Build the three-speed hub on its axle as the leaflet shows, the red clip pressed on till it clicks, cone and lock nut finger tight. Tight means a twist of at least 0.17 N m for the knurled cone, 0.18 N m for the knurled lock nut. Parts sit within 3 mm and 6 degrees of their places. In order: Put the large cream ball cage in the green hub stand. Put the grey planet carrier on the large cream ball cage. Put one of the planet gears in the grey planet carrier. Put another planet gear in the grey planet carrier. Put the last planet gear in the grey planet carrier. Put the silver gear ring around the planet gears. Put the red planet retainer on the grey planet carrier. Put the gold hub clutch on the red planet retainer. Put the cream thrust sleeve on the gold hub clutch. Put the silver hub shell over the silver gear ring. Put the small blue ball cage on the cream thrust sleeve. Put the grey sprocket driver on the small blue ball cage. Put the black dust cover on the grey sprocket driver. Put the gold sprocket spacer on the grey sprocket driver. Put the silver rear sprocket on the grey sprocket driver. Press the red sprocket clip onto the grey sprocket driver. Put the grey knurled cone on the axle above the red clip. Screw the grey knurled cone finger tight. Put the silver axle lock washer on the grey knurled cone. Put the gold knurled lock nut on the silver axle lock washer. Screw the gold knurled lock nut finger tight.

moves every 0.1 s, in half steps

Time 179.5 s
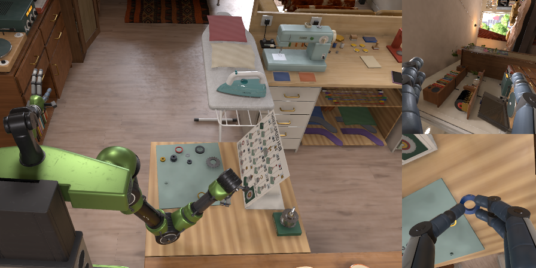C546 R551829472500600500475500403014t500486645i512516646m488516646e485834438 L342758571503468595501595532126t500575645i512426647m488426647e339834468

R633462435500516500500
R636462442500514500500
R641464452499512498500
R644464459500512497500
R645466468500512497500
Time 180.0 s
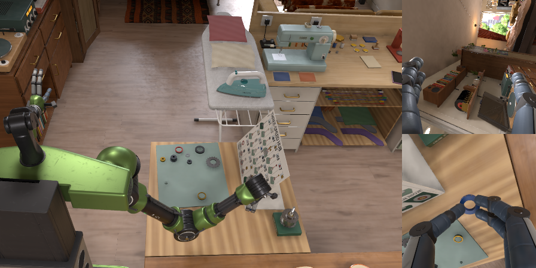C546 R577822463499600500467500406013t500486645i512516646m488516646e505823436 L342758571503468595501595532126t500575645i512426647m488426647e339834468

R648468479500512497500
R648470489500514497500
R649474497500514497500
R646476507500516497500
R638482516500516497500
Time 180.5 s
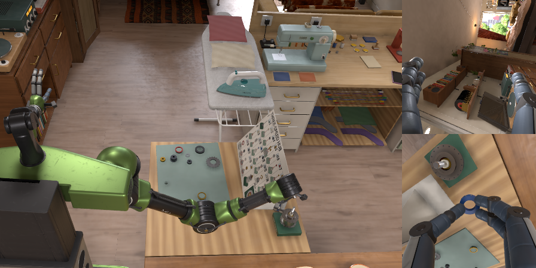C546 R606818461499600500458500409013t500486645i512516646m488516646e522805436 L342758571503468595501595532126t500575645i512426647m488426647e339834468

R623492522500516497500
R594508523499514496500
R563520518499510496500
R534520512
R515514507
